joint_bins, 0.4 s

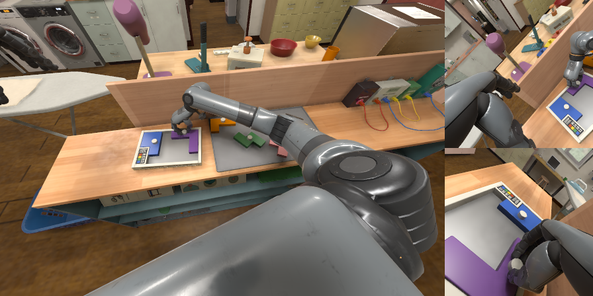R joints 45 34 -44 83 76 -63 -36, 619 -56 46, 1 0 -100, 26 96 0, 17, tips 17 28 123, 25 61 124, 6 61 124, -14 42 57. L joints 53 65 -11 115 82 -96 20, 552 222 424, 1 0 -100, -86 51 -1, 96, tips 17 13 122, 29 -106 123, 6 -107 125, -18 -107 121. Torso joints 678. Camera 115 -30 601, 50 -23 -83, -42 -91 0

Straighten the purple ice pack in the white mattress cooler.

128 128 128 129 128 127 129 60 127 120 129 128 133 129 128 133 129 128 128 128 128 128 128 128 128 128 128 255 128 128 128 128 128 128 128 128 128 128 128 128 128
